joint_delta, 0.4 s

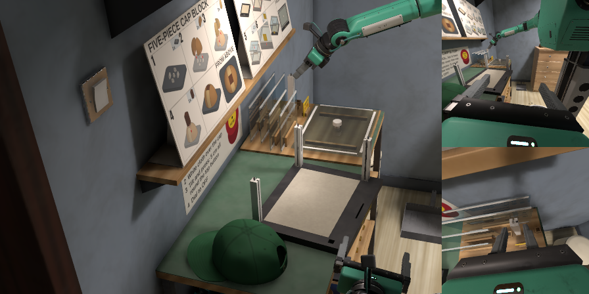R joints 84 79 -101 94 -114 34 32, 652 -577 978, 67 -4 -74, -6 -100 0, 34. L joints 38 97 -84 118 -1 67 -144, 300 329 1014, 0 -100 -5, -99 1 -16, 110. Torso joints 695. Base. Camera 250 1222 1810, 32 -79 -52, -94 -32 -9

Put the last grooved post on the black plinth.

R491484499488478495524500 L500499500499500500501500 B500500500
